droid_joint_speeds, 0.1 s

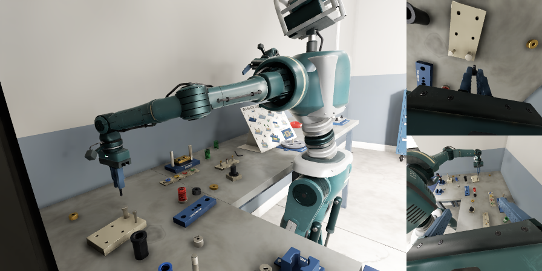R joints 57 36 -12 117 -65 91 -24, 358 -106 466, -5 90 -44, 99 11 11, 110. L joints 71 81 -82 58 -87 80 78, 379 668 139, -1 0 -100, 98 19 0, 12. Torso joints 495. Base. Camera -344 925 461, 72 -65 -24, -69 -72 -8

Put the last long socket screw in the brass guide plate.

[-0.01, 0.01, 0.01, 0.00, 0.01, 0.00, -0.01, 0.00, 0.05, -0.10, 0.08, 0.68, -0.19, 0.10, 0.79, 1.00, 0.000, 0.000, 0.000, 0.00]
